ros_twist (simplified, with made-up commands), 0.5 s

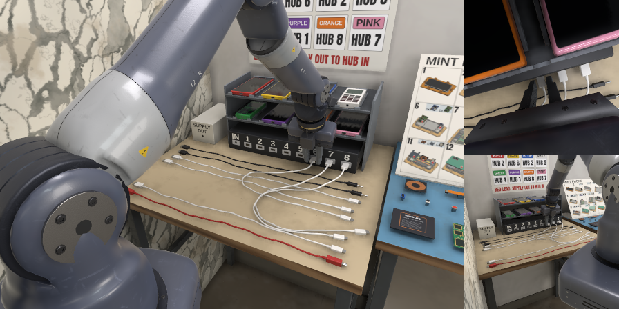R 581 -342 36, 27 -13 -95, -43 -90 0, 22. Base. Camera -162 -203 471, 87 10 -49, 7 -100 -7

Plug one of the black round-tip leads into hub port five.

twist: {linear: {x: -0.022, y: 0.013, z: 0.041}, angular: {x: 0.00, y: 0.00, z: 0.08}}
gripper: {position: 0.024}
cmd_vel: {linear: {x: 0.000, y: 0.000}, angular: {z: 0.000}}
